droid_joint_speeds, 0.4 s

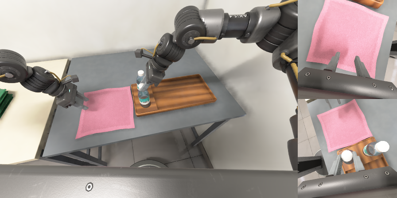R joints 103 16 -98 106 -53 11 -87, 478 36 180, -2 48 -88, 100 5 1, 31. L joints 109 66 -123 121 -51 7 -111, 440 335 82, 11 -38 -92, -96 -26 0, 44. Torso joints 686. Base. Camera 123 3 572, 58 1 -81, 2 -100 0

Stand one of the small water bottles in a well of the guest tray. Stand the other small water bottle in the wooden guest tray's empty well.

[-0.08, 0.12, 0.01, 0.07, 0.09, -0.05, -0.07, 0.78, -0.01, 0.07, -0.02, -0.05, -0.02, 0.06, -0.20, 0.60, 0.000, 0.000, 0.000, 0.000]
